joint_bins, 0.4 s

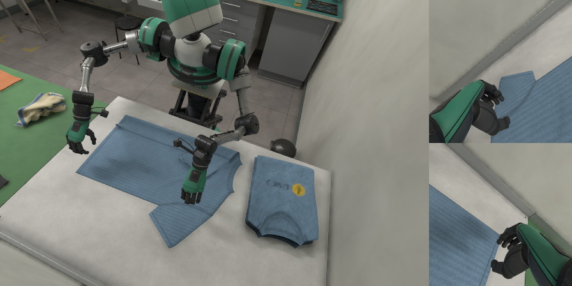R joints 82 55 -74 96 -124 65 -138, 618 -240 88, -1 -1 -100, 100 4 -1, 36, tips 15 22 124, 21 72 125, 4 72 125, -13 73 121, -28 75 109. L joints 50 33 -21 94 30 -85 22, 632 261 103, 3 0 -100, -100 -4 -3, 36, tips 15 -22 124, 21 -72 126, 4 -72 126, -13 -73 122, -28 -75 109. Torso joints 208. Base. Camera 895 411 856, -56 -16 -81, -38 92 7

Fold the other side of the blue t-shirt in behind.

128 129 128 130 128 128 129 95 128 128 128 128 128 128 128 128 128 128 128 128 128 128 128 127 128 128 130 128 127 128 95 128 128 128 128 128 128 128 128 128 128 128 128 128 128 128 128 157 133 128
